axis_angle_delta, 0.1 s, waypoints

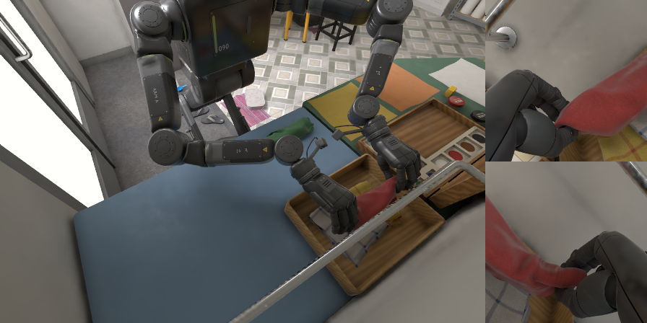R 671 -50 107, 59 -1 -81, 79 19 58, 0, tips 15 42 123, 22 56 126, 4 56 125, -13 50 122, -28 52 109. L 674 144 107, 59 0 -81, -79 19 -58, 0, tips 16 -41 123, 21 -56 125, 4 -55 125, -13 -51 122, -28 -53 109. Base. Camera 719 -355 663, -50 29 -82, 53 85 -2

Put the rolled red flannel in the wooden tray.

right position: 3.9 0.0 -0.8; rotation: -0.03 1.00 0.01 1.3; gripper: 0.0; thumb: 0.1 0.7 -0.2; index: -0.1 -0.7 -0.2; middle: 0.0 -0.3 -0.1; ring: 0.0 0.1 0.0; little: 0.0 0.1 0.0
left position: 3.9 -0.1 -0.7; rotation: -0.24 0.97 0.00 1.3; gripper: 0.1; thumb: 0.0 -0.6 -0.3; index: -0.1 0.4 -0.1; middle: 0.1 0.3 -0.1; ring: 0.0 0.0 0.0; little: 0.0 -0.1 0.0
base: 0.0 0.0 0.0
